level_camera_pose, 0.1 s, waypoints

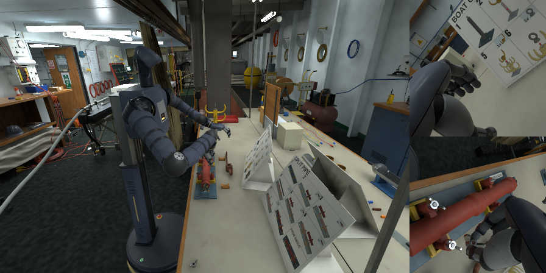R 16 576 1018, 30 95 1, -43 13 89, 2, tips 15 35 125, 16 59 126, 7 45 63, -10 43 56, -22 42 51. L 126 555 1370, 40 91 6, -89 38 24, 63, tips 15 -8 124, 20 -86 125, 4 -86 125, -12 -87 121, -27 -88 110. Base. Camera 708, -1 37 93, 100 3 0
R504644505530595501457513589002t500500500i500500500m500500500r500500500l500500500 L531639593540591506411538524063t500500500i500500500m500500500r500500500l500500500 B500500500

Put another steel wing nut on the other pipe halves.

R506644521523597501457509590000t502512497i502488496 L531639592540591505411538524064t499501500r499499500l499498500
